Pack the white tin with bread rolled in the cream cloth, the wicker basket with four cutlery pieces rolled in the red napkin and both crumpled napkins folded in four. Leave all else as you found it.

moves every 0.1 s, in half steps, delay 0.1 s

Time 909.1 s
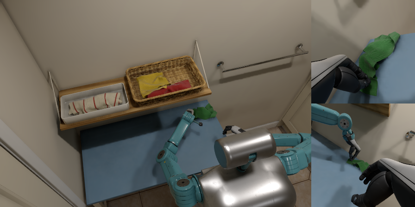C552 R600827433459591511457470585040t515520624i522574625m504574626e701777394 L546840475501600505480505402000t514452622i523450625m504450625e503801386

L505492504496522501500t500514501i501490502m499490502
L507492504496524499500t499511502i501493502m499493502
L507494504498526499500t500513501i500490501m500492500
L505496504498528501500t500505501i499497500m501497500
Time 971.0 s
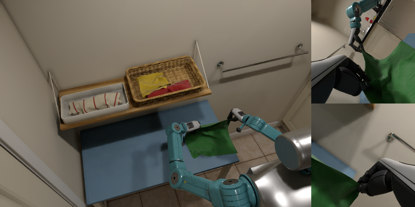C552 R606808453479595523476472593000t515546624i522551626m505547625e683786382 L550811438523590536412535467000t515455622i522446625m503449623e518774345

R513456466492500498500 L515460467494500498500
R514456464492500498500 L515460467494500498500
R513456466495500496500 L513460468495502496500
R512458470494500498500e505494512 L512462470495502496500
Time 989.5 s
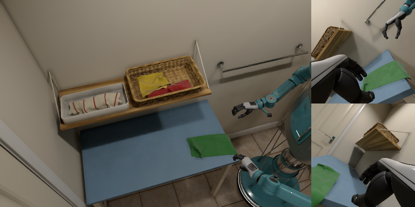C552 R622822468438576478422438503040t515519624i521575625m504574625e727780519 L605820386472586542547550427042t515482624i521425625m504425625e688780310

R506520485503486493500t500498500i500502500m500502500 L491518495500484502500t501502500i500498500m500498500
R508520485503488493500t501496500i500503500m500503500 L491518495499484504500t500502500i500498500m500498500
R508520487501488494500 L491518495499484504500t500502500i500498500
R508518485501486496500 L491518497501486504500
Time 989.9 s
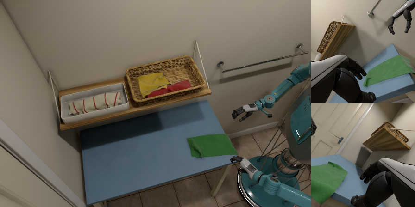C552 R623826465444579474419441495048t515515624i521578625m504578625e724780521 L603824385466586538554551433048t515485624i521422625m504422625e691782313

R508518485501484496500t500499500 L493516495501486504500
R507518483499484496500 L493514495501484506500
R509516482500484498500 L493514495501482508500
R511512480500482498500 L497514496503484508500
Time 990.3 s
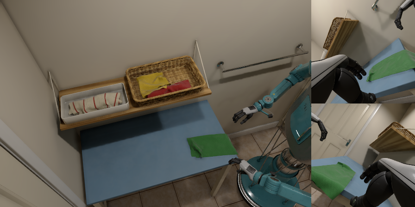C552 R626830461450580468419443484050t515514624i521579625m504579625e723780521 L601827383457583534559555441049t515486624i521421625m504421625e695785317

R511512480500482498500 L500512498503484508500
R509508480498482502500 L502512500503484510500
R509508480496482503500 L502510502504486512500
R511506482496482503500 L504506501504488514500
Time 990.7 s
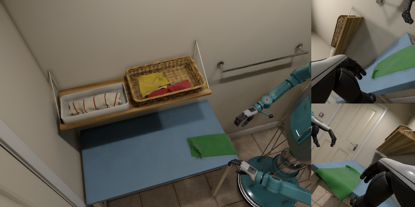C552 R628832457453579461422442475050t515514624i521579625m504579625e726782517 L601829383449580532561560448049t515486624i521421625m504421625e699786320

R509504482495484505500 L504504501506488513500
R510500484495484507500 L509502503506488513500
R510496484493484509500 L513500504508488513500
R508492487492486513500 L516498510508490515500
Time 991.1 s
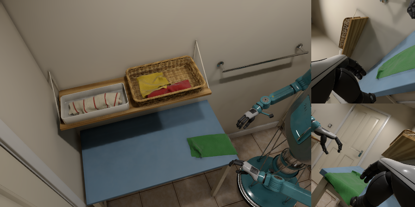C552 R630832453455576452429438468050t515514624i521579625m504579625e731787505 L603829384439573531559568457049t515486624i521421625m504421625e696783315

R506490489492488513500 L518496511508494515500
R505486491492488515500 L522492515510496515500
R503484491490490516500 L525490516511496517500
R501484496491492518500 L527488520511498517500
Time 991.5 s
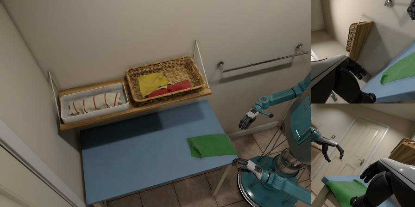C552 R631828450451566443440427467050t515514624i521579625m504579625e732790498 L607827387428562533551578465049t515486624i521421625m504421625e696783315

R500482500491494518500 L530486522511500517500
R500480502491496520500 L532486523511502517500
R500478502491498520500 L534486523512504514500
R499478504491500520500 L534484523512504514500
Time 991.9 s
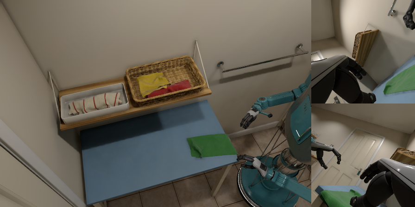C552 R630824450445556438451418470050t515514624i521579625m504579625e732791493 L613824392423552538543585470049t515486624i521421625m504421625e697784316

R499478506491500518500 L534482523512504514500
R497480509493502517500 L536484525510506513500
R498478510493504519500 L538484525510508513500
R498480512493504519500e495502495 L536484525510508513500
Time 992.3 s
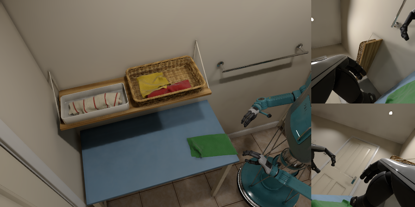C552 R630819452437544436462411476050t515514624i521579625m504579625e731792489 L621820397420540545533591476049t515486624i521421625m504421625e698784317

R496480513493504517500e494502501 L536484523512508510500
R496482513492504515500e494502499 L536484523512510510500
R496482515494506515500e495502495 L536486523510510511500
R498482514494508517500e495500497 L536486521509510509500
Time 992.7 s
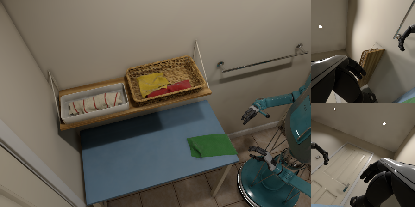C552 R629814455430533436472406482050t515514624i521579625m504579625e730792488 L629816402421530553524595481049t515486624i521421625m504421625e698785319

R498482516494508517500e498502498 L536486521509510509500
R499484518494508515500e498502498 L536486521509510509500
R499486518496508513500e498502498 L533486519507508507500
R500490510497506509500e498500498 L520490511505506505500
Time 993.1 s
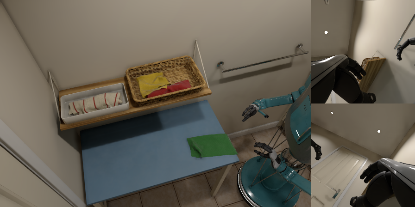C552 R628810459423522440482402487050t515514624i521579625m504579625e730793488 L636813407423522560517597486049t515486624i521421625m504421625e699786320

R499496504
hold
hold
hold
hold
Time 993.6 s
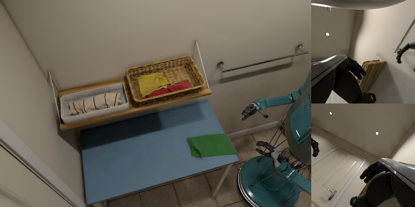C552 R628810459422521441483402487050t515514624i521579625m504579625e730793488 L637812407424521561516598487049t515486624i521421625m504421625e698786320

hold
hold
L500502500
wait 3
R500504500 L500502500
R500514500e500510512 L500512500e509512503
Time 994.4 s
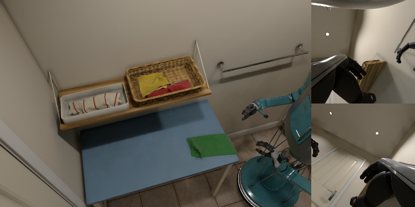C552 R628810459422521441483402487050t515514624i521579625m504579625e729793488 L637813407424521561516598487049t515486624i521421625m504421625e698786320

R500526498e499522522 L500526500e517528506
R500540500e500534524 L500540500e519540507
R498550500e495538519 L500550500e516546512
R500556500e492540515 L500556498e512546514
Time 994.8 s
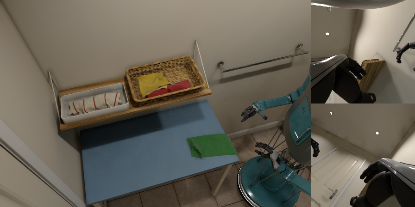C552 R628817459422521441483402487050t515514624i521579625m504579625e729799492 L637819407424521561516598487049t515486624i521421625m504421625e702793322

R500550500e494538513 L500550500e510544511
R500544500500500498500e498538512 L500544500500500498500e507542505
R498540500e498538510 L500542500e507540503
R500538500e500538510 L500538500e507540503
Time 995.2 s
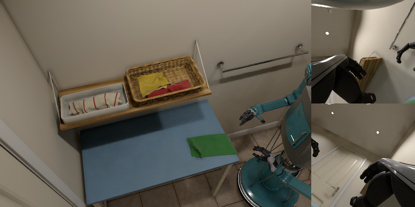C552 R628827459422521441483402487050t515514624i521579625m504579625e728807495 L637830407424521561517598487049t515486624i521421625m504421625e703802323

R500542500e498538510 L500540500e505540505
R500542500e496538511 L500542500e505540505
R500540500e496538511 L500540500e505540505
R500538500e498538510 L500538500e505540503
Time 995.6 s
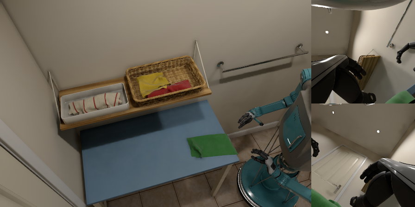C552 R628836459422521441483402488050t515514624i521579625m504579625e727815497 L637838407424521561517598487049t515486624i521421625m504421625e704811324

R500542500e496538511 L500542500e505540505
R500542500e494536513 L500542500e505540507
R500534500500500502500e496534517 L500534500e509538505
R500520500e501528518 L500522500500500502500e510530502
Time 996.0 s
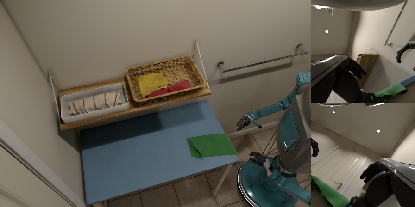C552 R628845459422521441483402487050t515514624i521579625m504579625e726823500 L637847407424521561517598487049t515486624i521421625m504421625e706819325

Re502514514 Le509516503
hold
hold
hold
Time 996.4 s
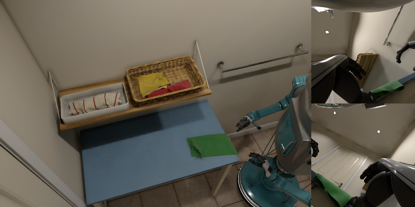C552 R628846459422521441483402487050t515514624i521579625m504579625e727824502 L637849407424521561516598487049t515486624i521421625m504421625e707821326

R500502500
hold
R500504498498500502500 L498500502
R495506497 L495502505502498502500
R493508495497500505500 L493502505
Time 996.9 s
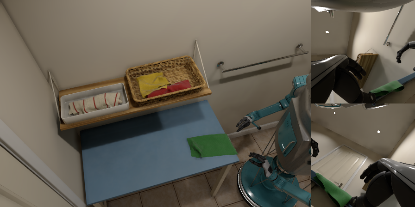C552 R628846459422520441484402488050t515514624i521579625m504579625e726825501 L637849407424521561516598487049t515486624i521421625m504421625e707821326

R493510495497500505500 L493502507503498504500
R493510495497500505500 L493502507
R493510495497500505500 L493502505502496502500
R493510495497500505500 L493502505502496502500
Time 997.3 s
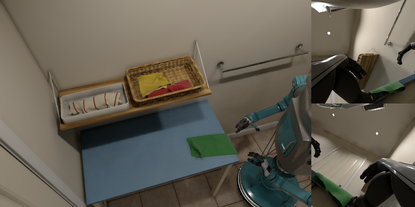C552 R626848458421515440488401491050t515514624i521579625m504579625e722827499 L635849409422518560514598489049t515486624i521421625m504421625e706823329

R491508493497500505500 L493502505
R493508493496500503500 L491502505501498504500
R493508493496500503500 L493504505
R493508495497500505500 L493502505502498502500
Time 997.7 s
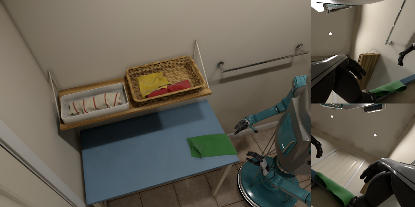C552 R625850457421512440490401493050t515514624i521579625m504579625e719828496 L633849410421516559512599490049t515486624i521421625m504421625e705824331

R491508495 L493500507502498502500
R491508493498500502500t500501500 L491502505502498502500
R493506493498500502500 L493502505502498502500
R493506493497500505500 L493502505502498502500
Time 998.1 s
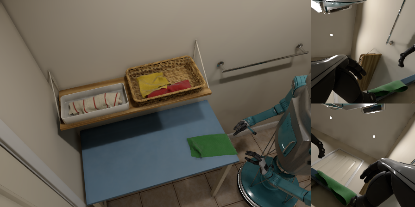C552 R623851455421508440493400495049t515515624i521579625m504579625e716830494 L631849411419513558511599492049t515486624i521421625m504421625e704826334

R491506493 L493502505500498502500
R491506493498500502500 L491502505500498502500
R491506493498500502500 L491500505
R491504493 L491500505
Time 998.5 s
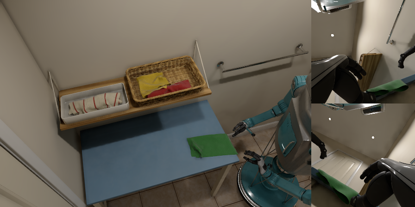C552 R621852454421506439495400496049t515515624i521579625m504579625e712831492 L630850412419512557510599493049t515486624i521421625m504421625e703827336

R491504493498500502500 L492502503500500502500
R491504493 L492502503
R491504493 L491500505502498502500
R491502493 L491500505
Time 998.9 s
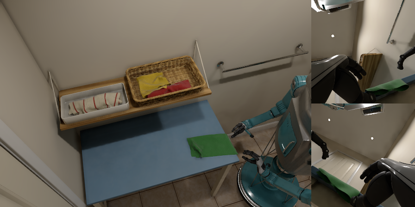C552 R619853453421504439497400498049t515515624i521579625m504579625e709831491 L628850413418511557509599493049t515486624i521421625m504421625e701827337

R491502493498500500500 L490500503
R491502491 L492502503
R491500491 L492502503
R491500493 L492500503
